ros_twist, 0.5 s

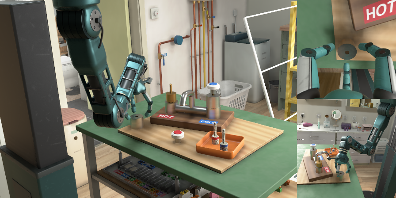R 428 200 74, 0 0 -100, -47 -88 0, 72, tips 0 -44 152, 39 22 152, -38 22 153. Base. Camera -512 -925 631, 63 70 -32, 73 -68 -6

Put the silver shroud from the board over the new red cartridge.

twist: {linear: {x: 0.000, y: -0.003, z: -0.051}, angular: {x: 0.00, y: 0.00, z: 0.00}}
gripper: {position: 0.072}
thumb: {thumb_x: 0.000, thumb_y: 0.000, thumb_z: 0.000}
index: {index_x: 0.000, index_y: 0.000, index_z: 0.000}
middle: {middle_x: 0.000, middle_y: 0.000, middle_z: 0.000}
cmd_vel: {linear: {x: 0.000, y: 0.000}, angular: {z: 0.000}}
